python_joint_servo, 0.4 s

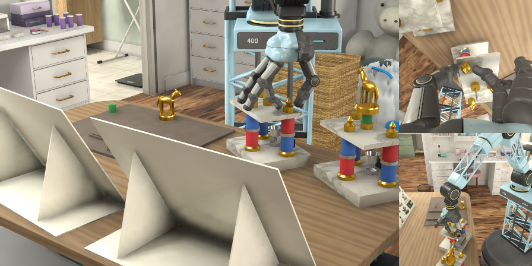R joints -5 35 -1 97 1 48 77, 754 49 174, 0 0 -100, 28 -96 0, 30, tips 0 -28 176, 30 111 168, 0 26 178, -30 111 168. Torso joints 506. Camera 2351 1 659, -94 -10 -34, -10 99 -2
arm.servo_j([-0.084, 0.616, -0.019, 1.690, 0.015, 0.833, 1.343])
arm.gripper.move(0.030)
arm.move_thumb(0.000, -0.028, 0.176)
arm.move_index(0.030, 0.111, 0.168)
arm.move_middle(0.000, 0.026, 0.178)
arm.move_ring(-0.030, 0.111, 0.168)
torso.move(0.506)

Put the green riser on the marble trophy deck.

arm.servo_j([-0.044, 0.520, -0.019, 1.728, 0.013, 0.889, 1.271])
arm.gripper.move(0.031)
arm.move_thumb(0.000, -0.029, 0.176)
arm.move_index(0.030, 0.124, 0.158)
arm.move_ring(-0.030, 0.124, 0.157)
